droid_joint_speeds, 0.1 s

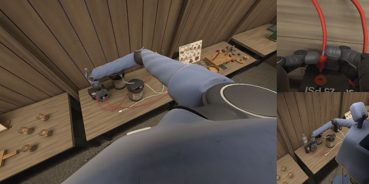R joints 68 10 -103 79 -68 -19 66, 713 88 51, 2 0 -100, -3 100 0, 9, tips 0 -17 157, 15 13 158, -15 14 159. Torso joints 931. Base. Head -26 58. Camera 120 -33 971, 47 -23 -85, -44 -90 0

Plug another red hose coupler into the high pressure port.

[0.02, -0.02, -0.02, -0.07, 0.03, 0.05, -0.18, 1.00, 0.000, 0.000, 0.000, 0.000, 0.000, 0.000, 0.000, 0.000, 0.000, 0.000, 0.000, 0.000, 0.00, 0.00, 0.00]
